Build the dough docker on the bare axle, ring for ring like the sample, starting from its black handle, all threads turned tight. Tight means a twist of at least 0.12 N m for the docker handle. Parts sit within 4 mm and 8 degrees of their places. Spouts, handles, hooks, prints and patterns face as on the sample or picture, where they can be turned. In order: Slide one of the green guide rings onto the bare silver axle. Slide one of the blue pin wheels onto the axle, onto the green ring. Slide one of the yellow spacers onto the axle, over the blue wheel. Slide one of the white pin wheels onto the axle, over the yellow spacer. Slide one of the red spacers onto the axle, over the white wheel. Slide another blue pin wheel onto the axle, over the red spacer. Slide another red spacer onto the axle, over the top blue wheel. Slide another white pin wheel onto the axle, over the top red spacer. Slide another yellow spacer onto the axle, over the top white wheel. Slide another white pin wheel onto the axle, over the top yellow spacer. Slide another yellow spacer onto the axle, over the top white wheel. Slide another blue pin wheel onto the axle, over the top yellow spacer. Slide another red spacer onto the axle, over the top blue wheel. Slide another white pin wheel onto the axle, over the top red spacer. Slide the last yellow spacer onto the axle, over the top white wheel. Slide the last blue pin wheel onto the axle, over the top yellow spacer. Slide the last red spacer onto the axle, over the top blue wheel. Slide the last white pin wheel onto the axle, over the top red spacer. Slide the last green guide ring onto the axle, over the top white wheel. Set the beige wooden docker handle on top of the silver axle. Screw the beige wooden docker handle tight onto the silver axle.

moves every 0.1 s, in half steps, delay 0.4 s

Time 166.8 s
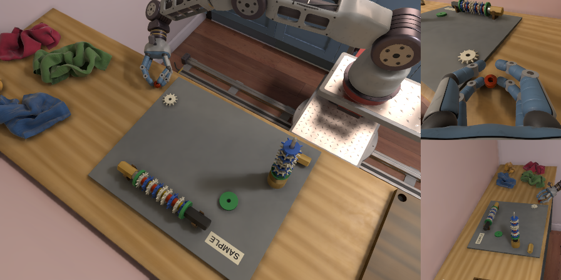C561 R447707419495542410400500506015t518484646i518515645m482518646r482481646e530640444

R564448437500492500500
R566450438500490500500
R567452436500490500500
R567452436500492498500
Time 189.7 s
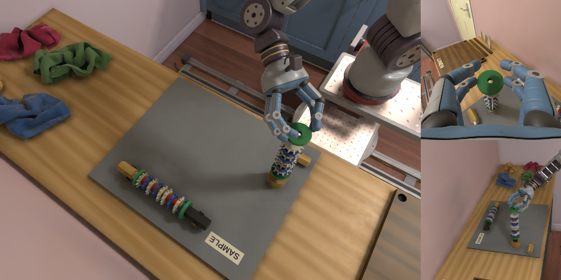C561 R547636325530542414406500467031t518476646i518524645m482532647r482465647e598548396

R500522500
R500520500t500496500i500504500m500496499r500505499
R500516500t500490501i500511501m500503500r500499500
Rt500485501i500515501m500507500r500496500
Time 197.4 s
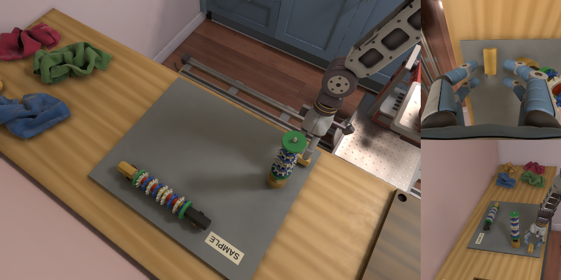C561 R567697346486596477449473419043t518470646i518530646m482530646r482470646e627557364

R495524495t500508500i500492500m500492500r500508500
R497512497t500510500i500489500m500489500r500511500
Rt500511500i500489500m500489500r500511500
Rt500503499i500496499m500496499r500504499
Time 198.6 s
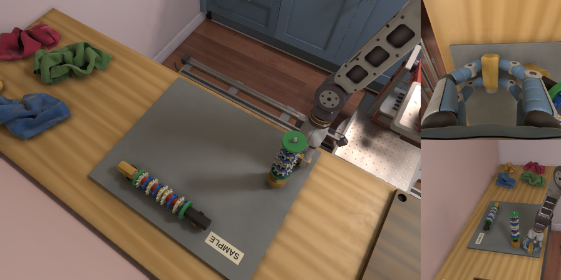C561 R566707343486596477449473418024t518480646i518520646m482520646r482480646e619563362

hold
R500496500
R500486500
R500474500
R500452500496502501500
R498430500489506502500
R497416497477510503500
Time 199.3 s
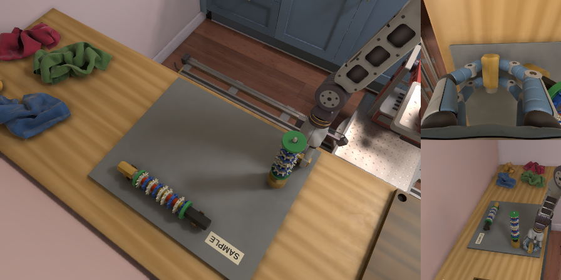C561 R566706343486596477449473418024t518480646i518520646m482520646r482480646e620562362

R495412495467514502500
R493416496461516499500
R491424496460516496500
R489428495459514492500
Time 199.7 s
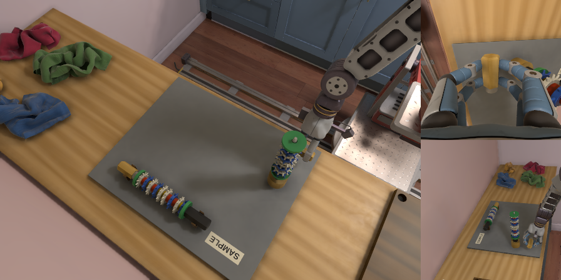C561 R566694343484595472446468422024t518480646i518520646m482520646r482480646e627557364

R491428496458512488500
R491430496459510484500
R489432495459508482500
R488434497460506478500
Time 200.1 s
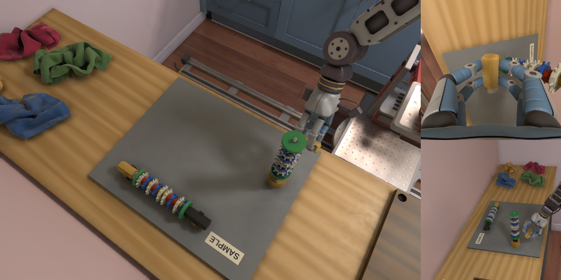C561 R564676341481583448437449441024t518480646i518520646m482520646r482480646e638552370

R488434497461504474500
R486436497463502473500
R485436494464502471500
R485436494465498467500
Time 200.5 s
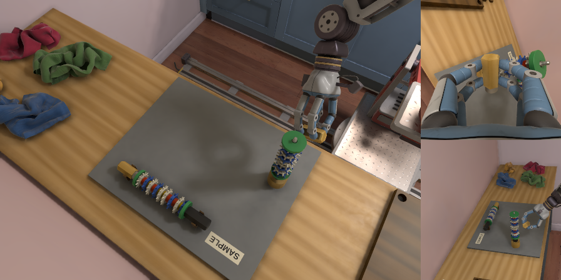C561 R562661339485566426426443463024t518480646i518520646m482520646r482480646e638552374

R483440492465496465500
R480448489468494463500
R477456486470492462500
R470470478471490460500
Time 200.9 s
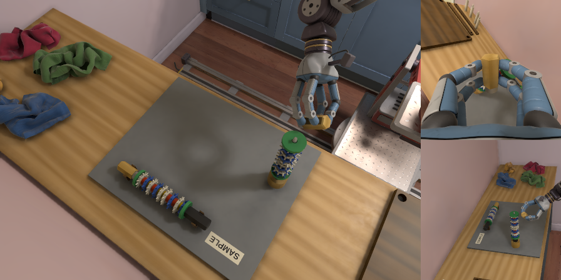C561 R559645337496546411414453480024t518480646i518520646m482520646r482480646e633555378

R466482471473488460500
R464494469476488463500
R470502472481488469500
R478506478487492478500
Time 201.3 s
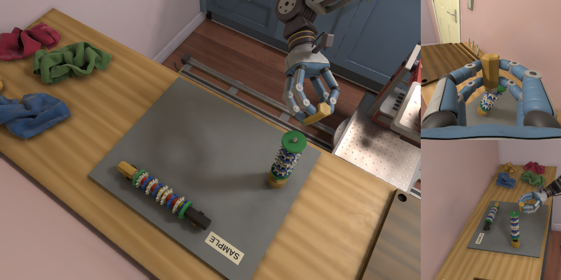C561 R555634335510523403405475484024t518480646i518520646m482520646r482480646e624560380

R487506487493496488500
R493504494
R497506497499500498500
R500506500
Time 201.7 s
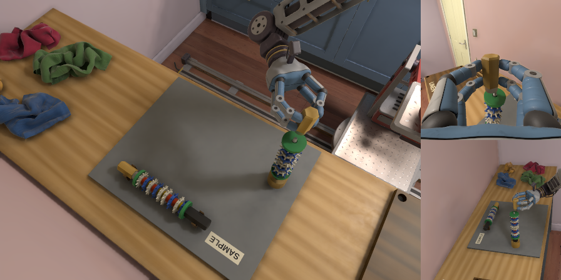C561 R548632328523503403403497477024t518480645i518520646m482520646r482480646e609571379

R500508500
hold
R500504500
hold
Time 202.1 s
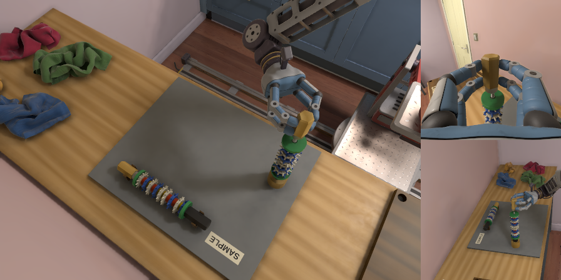C561 R547633327524500403403500476024t518480645i518520646m482520646r482480646e606574378

hold
hold
R499504498
R497506495
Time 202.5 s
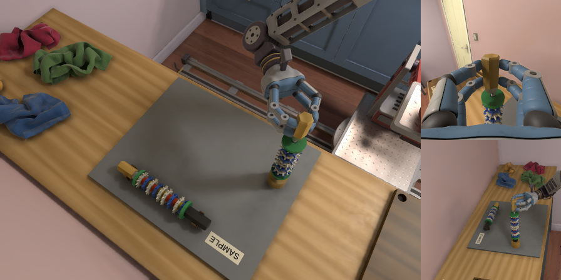C561 R547634327524500403403500476024t518480646i518520646m482520646r482480646e605575378

R497508497
R500508500
R500510500
R500510500
R500510500
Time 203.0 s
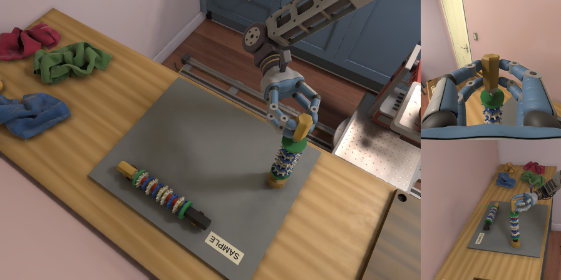C561 R546635326524500403403500476024t518480645i518520646m482520646r482480646e605575378

R500510500
hold
hold
hold
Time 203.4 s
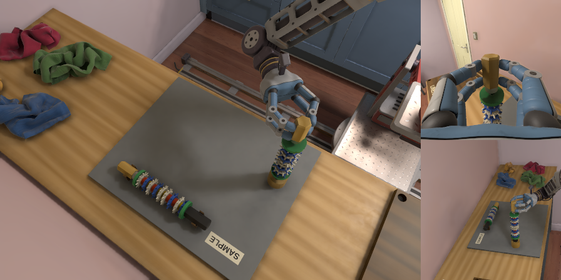C561 R546637326524500403403500476024t518480645i518520646m482520646r482480646e604576378

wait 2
R502504500500508500500
R502502500500518500500
R504502499500528500500
R506502499500534500500
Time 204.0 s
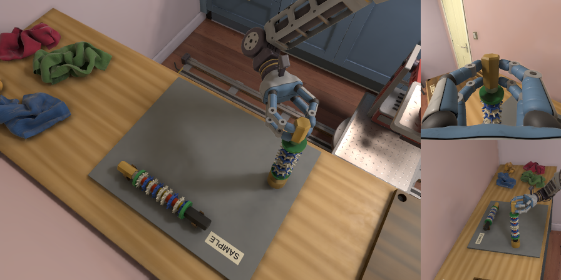C561 R546638326524500403403500476024t518480645i518520646m482520646r482480646e603577378

R506502499500536500500
R504502499500536500500t500510497i500482493r500516495
R504502499500536500500
R504502499500536500500
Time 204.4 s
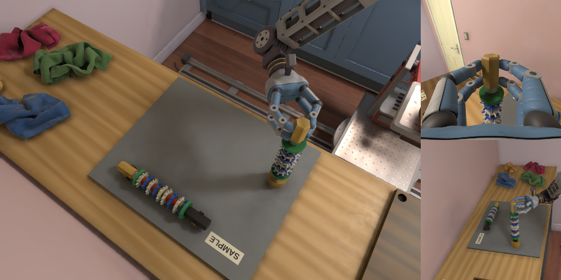C561 R547638326505499400400500495024t519480645i518520646m482520646r482480645e609571379

R505502497500536500500
R505502497500536500500t500508497i500486495m500487495r500512496
R505502497500530500500t500503499i500495499m500495499r500504499
R504502499500524500500t500499500i500501500m500501500r500499500
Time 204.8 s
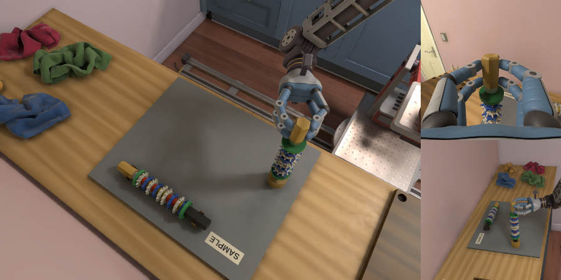C561 R547638326482499402402500518024t519480646i518520646m482520646r482480646e616565379

R502502499500514500500
Rt500499500i500501500m500501500
Rt500499500r500499500
R500500500t500497500i500503500m500503500r500497500
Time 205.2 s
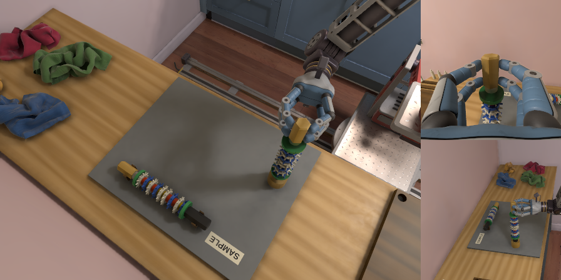C561 R547638326459500409409500541025t519479646i518521646m482521646r482479646e624560377

Rt500493500i500507500m500508500r500492500
Rt500493500i500508500m500508500r500492500
Rt500494500
hold
hold
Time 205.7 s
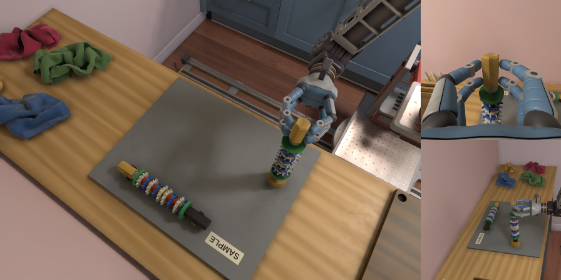C561 R547639326455500410410500545029t519477646i518523646m482523646r482477646e626559376

hold
R503490505
R505476512502500500500
R513454522503500503500
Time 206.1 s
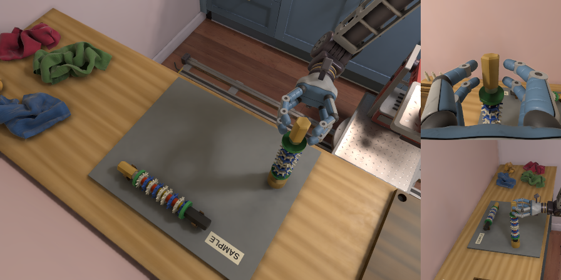C561 R547639326455500410410500545044t519469646i518530646m482530646r482469646e626559376

R522440528509498506500
R539442526528492521500
R552456517548486538500
R555472509557480547500
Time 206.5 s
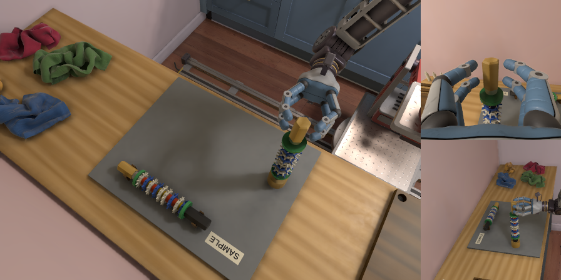C561 R548635328456500410410499544045t519469646i518531646m482530646r482469646e628557376

R550486504557474547500
R543492500554470548500
R539494499552468548500
R533496498548464547500
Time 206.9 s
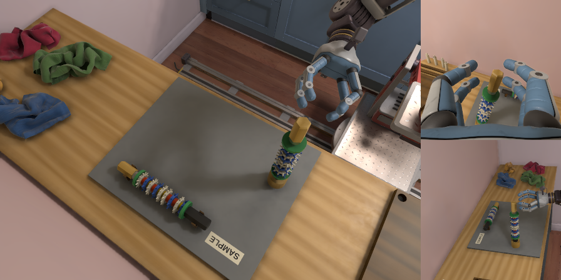C561 R557624333461515409411471534045t519469646i518531646m482530646r482469646e646549376

R525496498548460547500i500498500m500499500r500501500
R519498498547458544500t500504500i500495500m500496500r500504500
R515496497545456544500
R507498496542452541500i500495500m500496500r500504500
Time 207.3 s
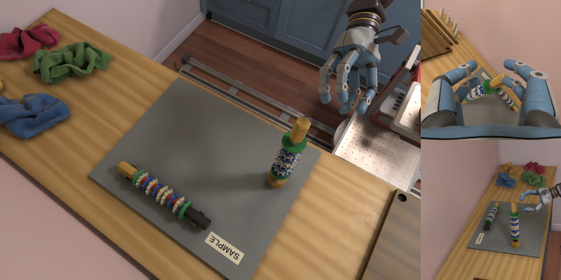C561 R567623333472539412425434494045t519469646i518531646m482530646r482469646e660545373

R501498496540448540500t500504500i500496500m500496500r500504500
R495498497540446538500m500496500r500504500
R489496493538444538500t500499500i500499500m500500501r500500501
R483496492537442536500t500503500i500493499m500494499r500505499
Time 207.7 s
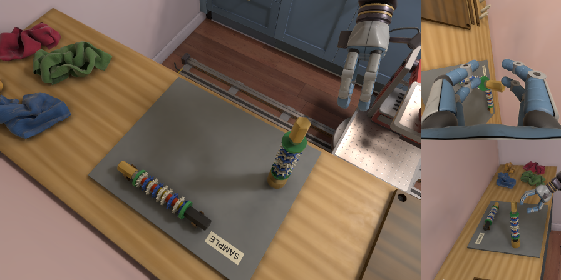C561 R571623333483560422461423450038t519473646i518527646m482527646r482472646e667544370

R477496492535440533500t500500501i500499500m500499500r500500501
R471496491534438531500t500501500i500498499m500497499r500503499
R465494490532436528500t500506499i500492498m500490498r500510498
R460492486531436526500t500501500i500502500m500501500r500501500
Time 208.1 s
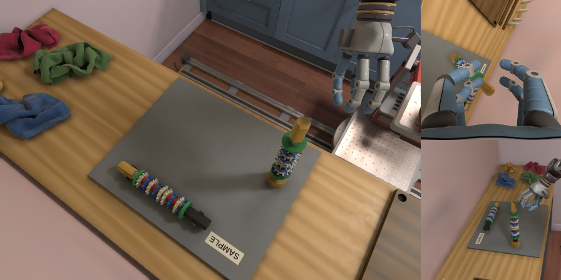C561 R570623332492577437510438422033t519474646i518524646m482525647r482475646e666544369

R456492485531434524500i500503501r500498501
R455492483530432522500
R453492482529432517500m500503501
R455494483529432515500
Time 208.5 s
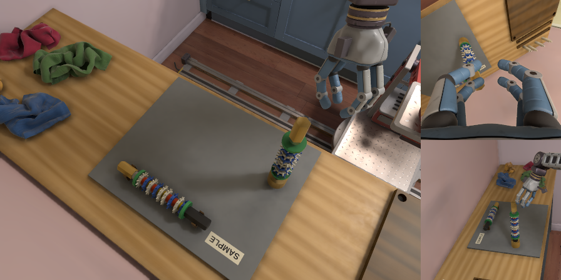C561 R563622331499590456559466427023t519478646i518518645m482518645r482481645e658546367

R459498482530432513500
R467502484526438510500
R476508488521446507500
R487510495516462504500
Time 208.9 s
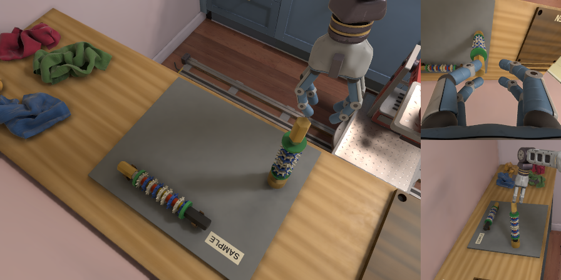C561 R553621327502598478592490463029t519477646i518523646m482523646r482477647e646549362

R494510499510478502500
R498506500504490501500
hold
R500500500500500500500
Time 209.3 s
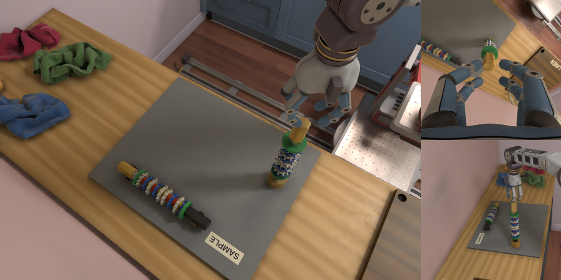C561 R547621325501600497600499506029t519477646i518523646m482523646r482477647e638553356

hold
hold
R500510498
R500520498
R500532500
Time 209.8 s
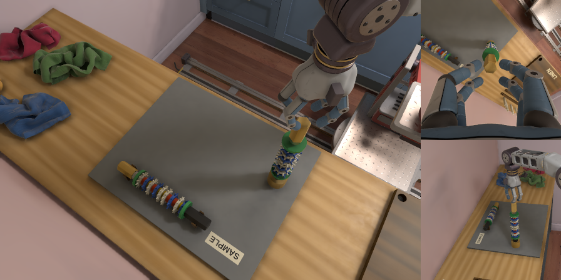C561 R546623325500600500599500513029t519477646i518523646m482523646r482477647e636554354

R500538500t500501500i500499500m500499500r500502500
R500534500t500505500i500495500m500495500r500505500
R500524500
R500514500t500505500i500495500m500495500r500505500
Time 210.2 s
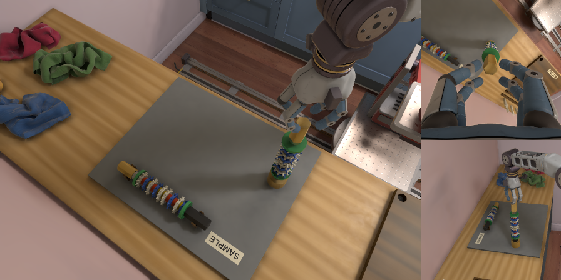C561 R547625325500600500599500513029t519477646i518523646m482523646r482477647e636554354

R500504500t500505500i500495500m500495500r500505500
Rt500505500i500495500m500495500r500505500
Rt500505500i500495500m500495500r500505500
R500500500t500505500i500495500m500495500r500505500
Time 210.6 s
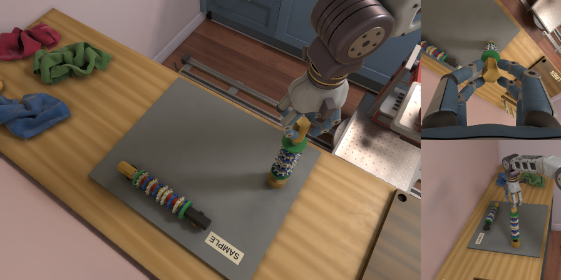C561 R547632325500600500599500513020t519482646i518518646m482519647r482482647e636554354

Rt500505500i500500499m500495500r500506500
Rt500499500m500495500r500506500
Ri500500499m500500499r500507499
Rr500507499
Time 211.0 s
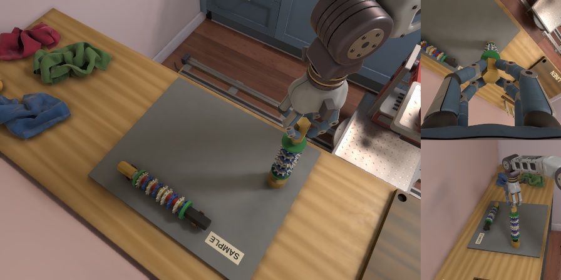C561 R547632325500600500599500513012t519487647i518515647m482514647r482485647e636554354

Rt500504499i500497499m500495498r500505498
Rt500510497i500489496m500487496r500512494
R500500500500512500500t500514494i500482492m500481492r500518490
R500500500500538500500t500510496i500486494m500486494r500513493
R500498500500568500500i500489496m500487495r500511495
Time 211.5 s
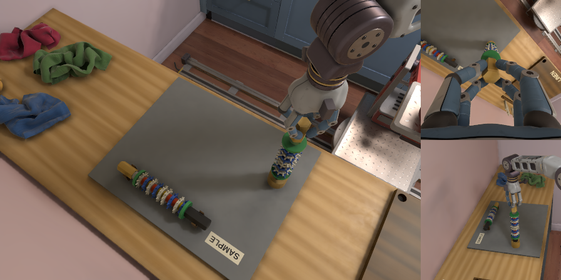C561 R547632325500600500599500513014t519486647i518516647m482512646r482490648e636554354

R500498500500592500500
R500498500500604500500t499509496i500489496m500487494r500512495
R500498500500610500500t499510496i500487495m500485493r500514494
R500500500500612500500t499512495i500486494m500483492r500516492
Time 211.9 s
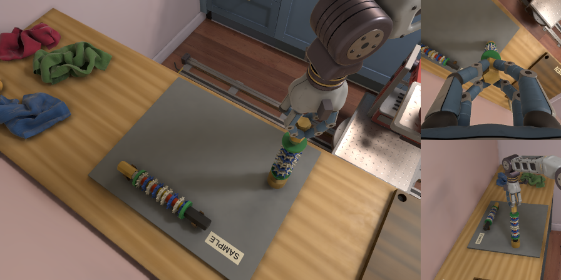C561 R547632325500600500600500500004t519491646i518512645m482508645r482494645e636554354

R500500500500610500500t499512494i500485493m500482491r500517491
R500498500500610500500
R500498500500612500500r500516492
R500498500500612500500
